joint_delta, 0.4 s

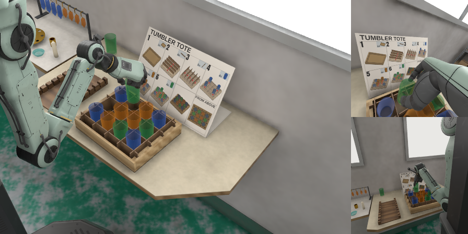R joints -27 -7 132 -22 -89 59, 493 147 194, 18 29 -94, 85 -53 0, 31, tips 19 21 148, 20 89 150, 8 54 76, -14 51 68. Torso joints 752. Base. Camera -59 -839 1160, 43 55 -72, 81 -58 3

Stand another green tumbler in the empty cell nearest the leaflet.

R503492488504520507485t501513498i502487498m500500500r500500500 B500500500
